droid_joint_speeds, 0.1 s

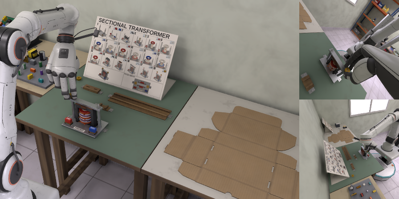R joints -8 19 87 -65 143 111, 494 7 134, 0 -1 -100, -94 -34 1, 14, tips 20 46 176, 34 81 178, 9 82 178, -14 61 80, -31 60 72. Torso joints 357. Base. Camera -438 -604 899, 77 24 -58, 33 -94 5

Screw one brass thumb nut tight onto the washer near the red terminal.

[0.44, 0.11, -0.14, 0.85, 0.07, 1.37, 1.00, 0.000, 0.000, 0.000, 0.000, 0.000, 0.000, 0.000, 0.000, 0.000, 0.000, 0.000, 0.000, 0.000, 0.000, 0.000, 0.000, 0.000, 0.000, 0.00]
